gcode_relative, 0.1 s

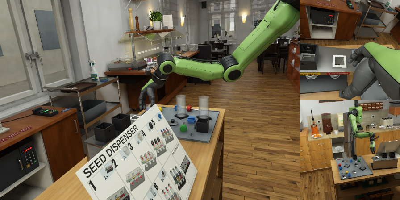R 585 -430 194, 19 16 -97, 23 -97 -12, 70, tips 15 4 124, 24 89 125, 6 89 125, -10 40 66. Base. Camera 833 434 519, -28 -91 -30, -95 31 -8

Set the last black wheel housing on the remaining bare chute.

G91 G1 X-25.4 Y-1.7 Z-6.2 A-0.4 B0.2 C-4.3 S69.9
